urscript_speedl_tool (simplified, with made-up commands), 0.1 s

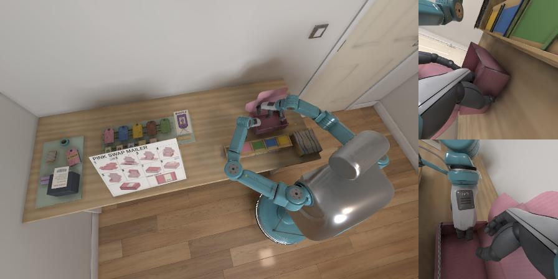R 366 1046 648, 2 100 0, -83 2 55, 38, tips 15 20 124, 21 70 125, 4 75 125. L 304 1130 621, -9 93 36, -96 1 -27, 4, tips 16 -48 123, 22 -66 124, 4 -67 124. Base. Camera 1151, 2 91 41, 100 -2 0

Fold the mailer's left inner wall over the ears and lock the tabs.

right: speedl(in_tool([0.062, 0.080, -0.021, 0.00, 0.00, 0.00]), a=5)
right: rq_move(174)
right: set_thumb([0.000, 0.018, 0.000])
right: set_index([0.000, -0.015, 0.000])
right: set_middle([0.000, -0.015, 0.000])
left: speedl(in_tool([0.000, 0.000, 0.000, 0.00, 0.00, 0.00]), a=5)
left: rq_move(255)
left: set_thumb([0.000, 0.000, 0.000])
left: set_index([0.000, 0.000, 0.000])
left: set_middle([0.000, 0.000, 0.000])
set_base([0.000, 0.000, 0.00])
